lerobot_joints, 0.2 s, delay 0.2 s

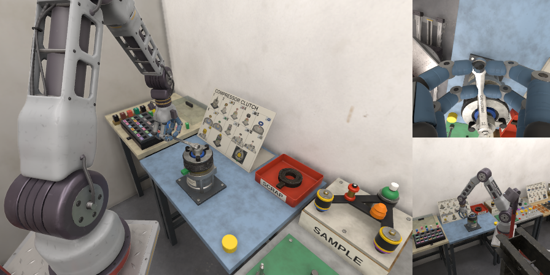R joints 10 28 117 0 35 21, 720 -85 206, 0 0 -100, 85 -52 0, 14, tips 20 -17 130, 18 13 130, -18 10 130, -18 -12 130. Torso joints 479. Base. Camera -16 -313 709, 82 9 -56, 7 -100 -6
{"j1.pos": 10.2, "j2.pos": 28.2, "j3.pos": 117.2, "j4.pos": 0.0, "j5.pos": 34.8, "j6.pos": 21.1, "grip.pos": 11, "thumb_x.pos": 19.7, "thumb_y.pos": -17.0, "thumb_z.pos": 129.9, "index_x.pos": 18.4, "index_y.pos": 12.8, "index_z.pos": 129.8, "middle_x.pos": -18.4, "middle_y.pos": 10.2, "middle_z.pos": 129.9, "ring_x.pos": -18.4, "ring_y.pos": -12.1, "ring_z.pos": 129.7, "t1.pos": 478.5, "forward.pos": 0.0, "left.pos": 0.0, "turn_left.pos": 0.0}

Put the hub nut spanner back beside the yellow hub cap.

{"j1.pos": 11.3, "j2.pos": 29.2, "j3.pos": 114.9, "j4.pos": 1.0, "j5.pos": 35.8, "j6.pos": 24.4, "grip.pos": 0, "thumb_x.pos": 18.8, "thumb_y.pos": -2.3, "thumb_z.pos": 120.0, "index_x.pos": 18.4, "index_y.pos": -6.4, "index_z.pos": 115.1, "middle_x.pos": -18.4, "middle_y.pos": -4.6, "middle_z.pos": 121.8, "ring_x.pos": -18.4, "ring_y.pos": 4.1, "ring_z.pos": 120.7, "t1.pos": 478.4, "forward.pos": 0.0, "left.pos": 0.0, "turn_left.pos": 0.0}
